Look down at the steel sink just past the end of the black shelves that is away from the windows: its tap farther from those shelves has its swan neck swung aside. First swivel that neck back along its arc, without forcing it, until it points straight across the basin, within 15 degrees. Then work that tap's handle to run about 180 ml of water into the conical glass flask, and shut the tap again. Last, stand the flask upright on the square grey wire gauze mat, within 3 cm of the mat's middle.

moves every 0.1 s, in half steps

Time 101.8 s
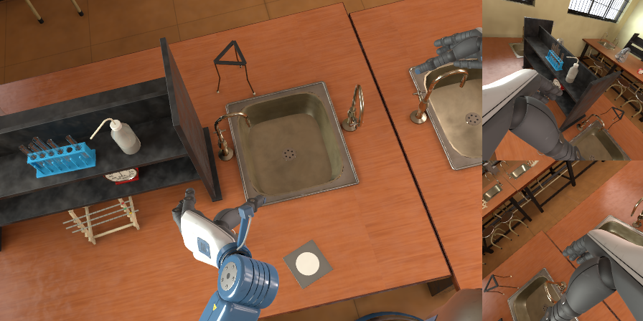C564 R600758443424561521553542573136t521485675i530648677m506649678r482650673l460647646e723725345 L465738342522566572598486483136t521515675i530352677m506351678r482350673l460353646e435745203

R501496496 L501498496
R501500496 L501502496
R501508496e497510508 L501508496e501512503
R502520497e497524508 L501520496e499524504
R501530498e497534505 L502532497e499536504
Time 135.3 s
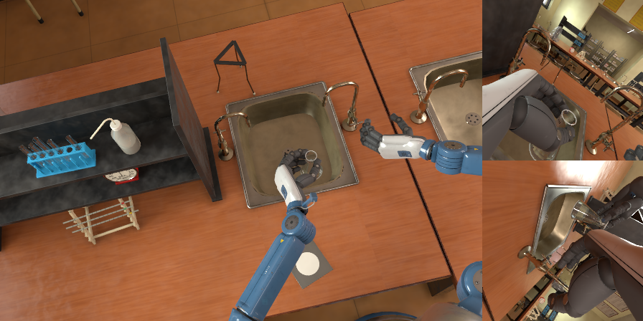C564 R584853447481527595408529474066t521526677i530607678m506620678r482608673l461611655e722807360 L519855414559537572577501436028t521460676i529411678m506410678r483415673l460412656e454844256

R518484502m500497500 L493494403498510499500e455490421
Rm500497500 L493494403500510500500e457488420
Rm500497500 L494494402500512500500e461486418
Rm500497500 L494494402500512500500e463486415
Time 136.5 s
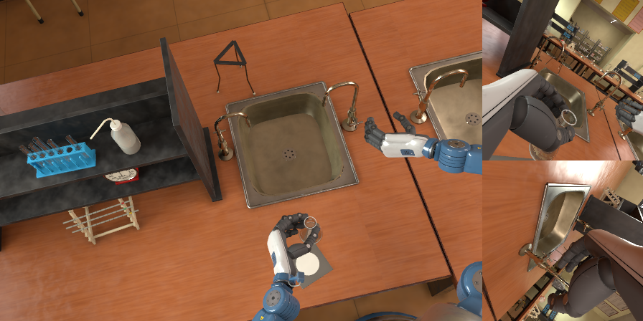C564 R585852447482526595408529474061t521526677i530607678m506609678r482608673l461611655e723806358 L514853356570538561566501424028t521460676i529411678m506410678r483415673l460412656e435837203

Rm500497500 L495500407500510500500e495472407
L496504417498508499500e498474417
L496510435498508499500e502482433
L498518450e505496450
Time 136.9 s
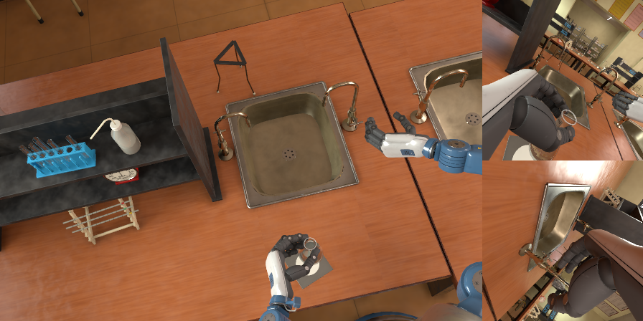C564 R585852447482526595408529474059t521526677i530607678m506607678r482608673l461611655e723806358 L513855341572537558562501422028t521460676i529411678m506410678r483415673l460412656e435834186

L497522464e505502465
L500520476i500511497m500506498r500502499
L500512486
hold
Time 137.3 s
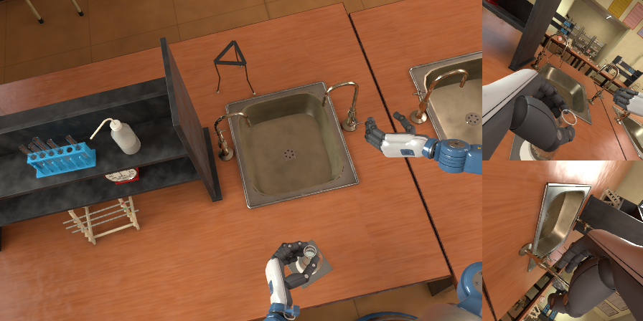C564 R585852448482526595408529474059t521526677i530607678m506607678r482608673l461611655e723806358 L513858337573537557562500421028t521460676i529411678m506411678r483416672l460412656e436836180

hold
hold
L499496497
hold
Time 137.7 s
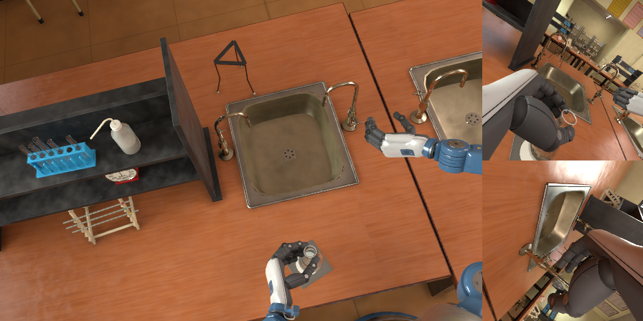C564 R585852448482526595408529474059t521526677i530607678m506607678r482608673l461611655e723806358 L513858337573537557562500421028t521460676i529411678m506411678r483416672l460412656e436836180

R502498497 L498498499
L498498499
R502498497
hold
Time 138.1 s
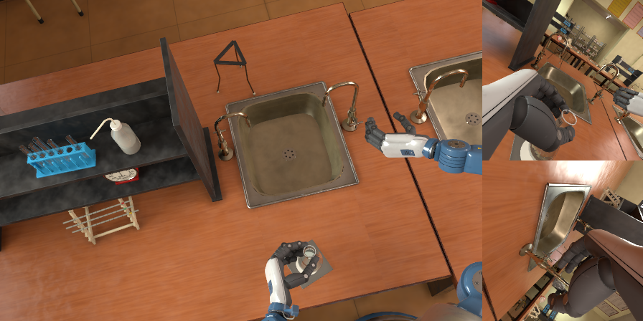C564 R585852447482526595408529474059t521526677i530607678m506607678r482608673l461611655e723806358 L513858337573537557562500421028t521460676i529411678m506411678r483416672l460412656e436835180

hold
L499506497
L499516497
L499526497
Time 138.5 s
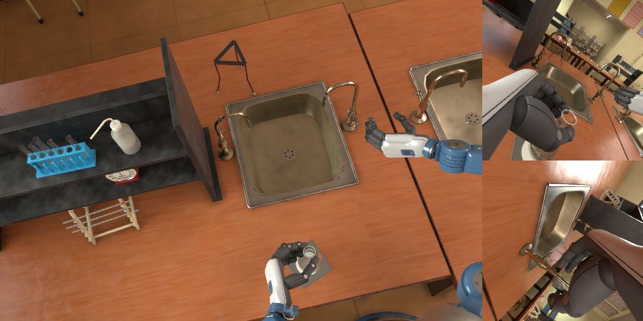C564 R585852447482526595408529474059t521526677i530607678m506607678r482608673l461611655e723806358 L512861337573538557562500421028t521460676i529411678m506411678r483416672l460412656e436837180

L501528498
L502526497
L502520497
L501512496
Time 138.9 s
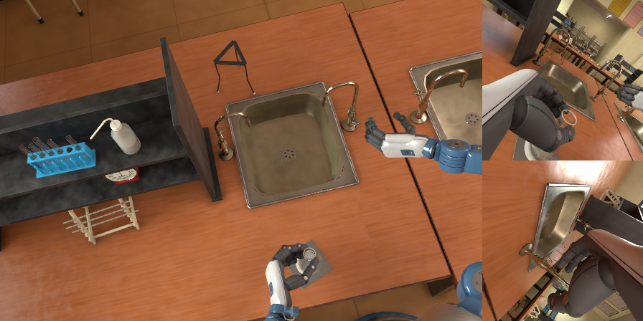C564 R585852447482526595408529474059t521526677i530607678m506607678r482608673l461611655e723806358 L513866337573537557562500421028t522460676i529411678m506411678r483416672l460412656e437842179

L499508497
L499506497
L499506497
L499506497
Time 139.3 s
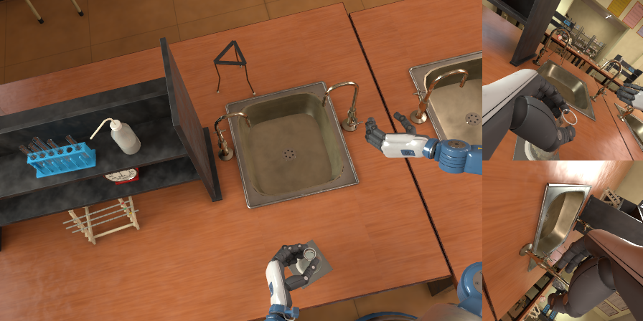C564 R585852447482526595408529474059t521526677i530607678m506607678r482608673l461611655e723806358 L513867337573537557561501421028t523460677i530411678m506411678r483416672l460412656e437843179

hold
hold
L498506496t500491498i500505499m500503499r500501500
Lt499500500i500501500m500501500r500500501
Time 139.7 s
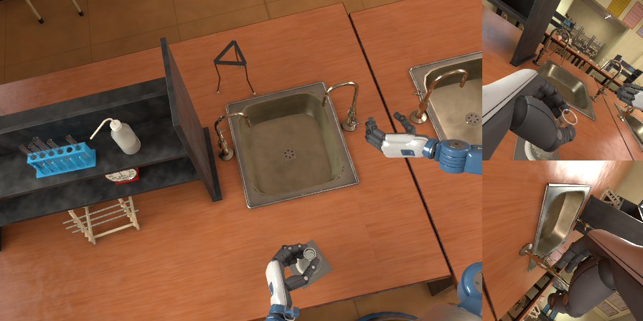C564 R585852447482526595408529474059t521526677i530607678m506607678r482608673l461611655e723806358 L513867337573537557561501421029t523461677i530410678m506411678r483416672l460412656e437843179

Lt500501500i500499500m500499500r500499500l500499500
L498502496
L496500495t499500500i500499500m500498500r500498499l500498500
L496496495i500498500m500498500r500498500l500498500
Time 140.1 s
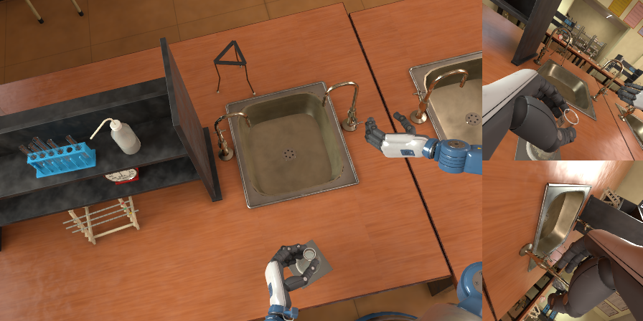C564 R585852447482526595408529474059t521526677i530607678m506607678r482608673l461611655e723806358 L512868337573537557562500421033t523463677i530409678m506409678r483414672l460411656e438843178

L497496493t499504500i500494500m500495500r500494500l500495500
L496494492t499507500i500491500m500491500r500488501l500489500
L489492488t499509500i500489500m500489500r500483500l501487500
L482488483t499509500i500489500m499488500r500484500l501485500e497470483
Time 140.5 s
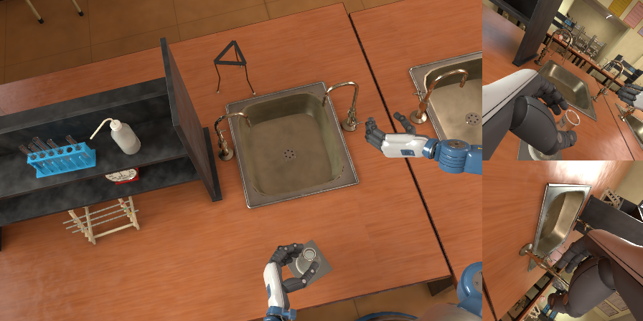C564 R585852447482526595408529474059t521526677i530607678m506607678r482608673l461611655e723806358 L510867336573537557562500421051t521471677i530398678m506399678r483399672l461398656e437842177

L472482474t500510500i500489500m499489500r500486500l500485499
L463476465i500492500m500491500r500490500l500488499
L451472455i500495500m500495500
L443468449r500498500
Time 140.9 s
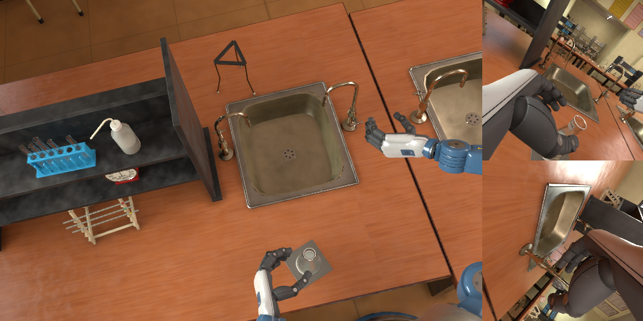C564 R585852447482526595408529474059t521526677i530607678m506607678r482608673l461611655e723806358 L502862329573537558562500421069t521479677i530388678m506388678r482387672l461384655e438833168

L447470454
L455474463
L472482474
L479488481
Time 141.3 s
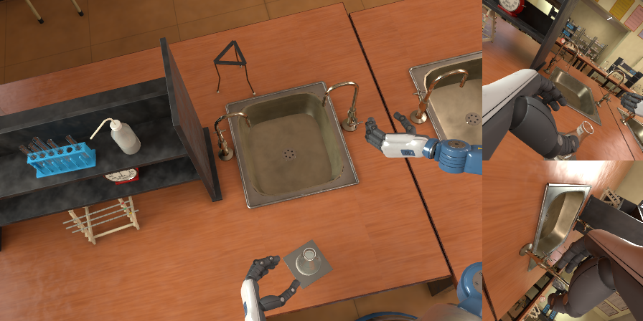C564 R585852447482526595408529474059t521526677i530607678m506607678r482608673l461611655e723806358 L493858322573537558562500421070t522479677i530388678m506388678r482387672l461384655e439821158

L492494490
hold
hold
hold
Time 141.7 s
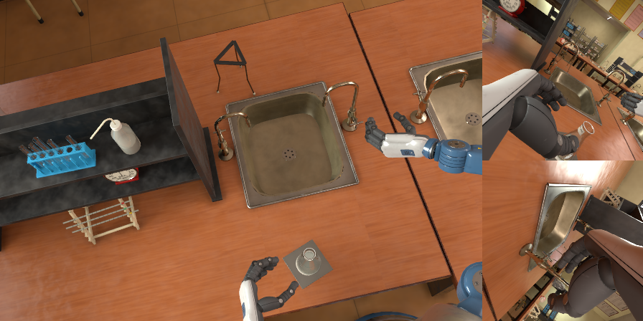C564 R585852447482526595408529474059t521526677i530607678m506607678r482608673l461611655e723806358 L492857322573537557562500421070t522479677i530388678m506388678r482387672l461384655e439818157

L499498497
hold
hold
hold
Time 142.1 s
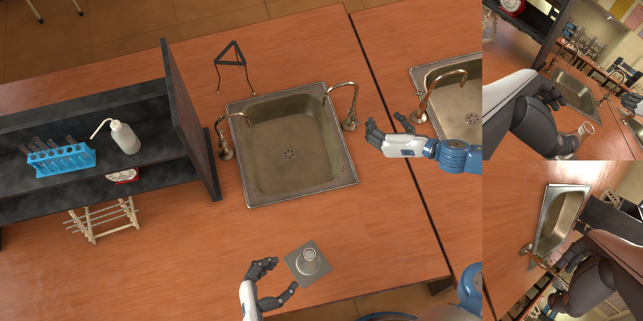C564 R585852447482526595408529474059t521526677i530607678m506607678r482608673l461611655e723806358 L492857322573537557562500421070t522479677i530388678m506388678r482387672l461384655e439818157

hold
hold
hold
hold
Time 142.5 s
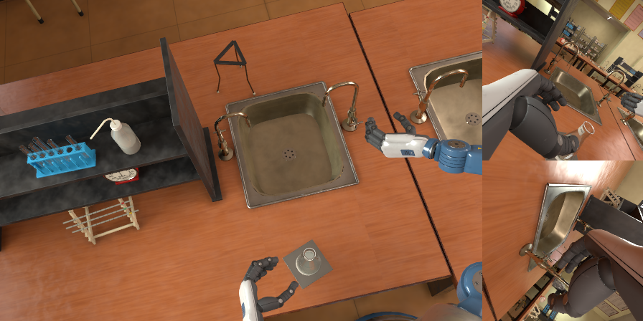C564 R585852447482526595408529474059t521526677i530607678m506607678r482608673l461611655e723806358 L492857322573537557562500421070t522479677i530388678m506388678r482387672l461384655e439818157

hold
hold
hold
hold
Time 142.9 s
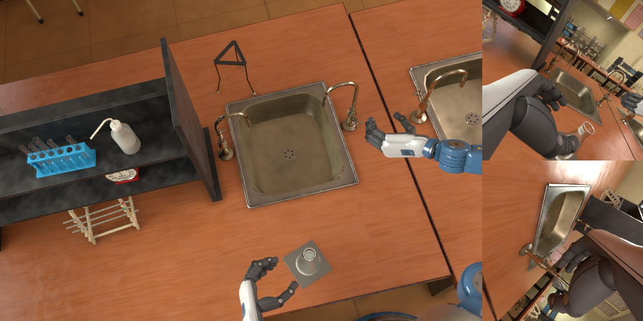C564 R585852447482526595408529474059t521526677i530607678m506607678r482608673l461611655e723806358 L492857322573537557562500421070t522479677i530388678m506388678r482387672l461384655e439818157

done
